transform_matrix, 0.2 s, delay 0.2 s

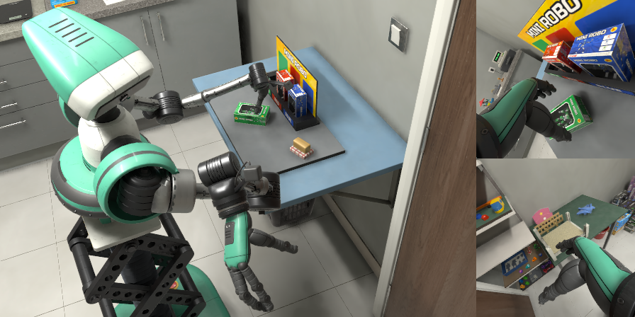R 181 -605 407, 52 -53 -66, -80 -57 -18, 96, tips 15 -12 123, 21 106 124, 4 106 125, -13 107 122, -28 104 102. L 587 241 101, -14 18 -97, -65 -76 -4, 91, tips 15 6 124, 21 -100 126, 4 -100 126, -13 -100 121, -27 -98 106. Base. Camera -55 -1046 1179, 28 67 -69, 89 -45 -8
right matrix: 0.281 -0.804 0.524 0.181 -0.628 -0.567 -0.533 -0.605 0.726 -0.179 -0.664 0.407; gripper: 0.096; thumb: 0.015 -0.012 0.123; index: 0.021 0.106 0.124; middle: 0.004 0.106 0.125; ring: -0.013 0.107 0.122; little: -0.028 0.104 0.102
left matrix: 0.746 -0.650 -0.143 0.587 -0.627 -0.758 0.178 0.241 -0.224 -0.043 -0.974 0.101; gripper: 0.091; thumb: 0.015 0.006 0.124; index: 0.021 -0.100 0.126; middle: 0.004 -0.100 0.126; ring: -0.013 -0.100 0.121; little: -0.027 -0.098 0.106
base: 0.000 0.000 0.000

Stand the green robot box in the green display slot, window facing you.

right matrix: 0.281 -0.804 0.524 0.181 -0.628 -0.567 -0.533 -0.605 0.726 -0.180 -0.664 0.407
left matrix: 0.710 -0.678 -0.193 0.582 -0.653 -0.735 0.180 0.245 -0.264 -0.002 -0.964 0.088; middle: 0.004 -0.099 0.126; little: -0.027 -0.099 0.105
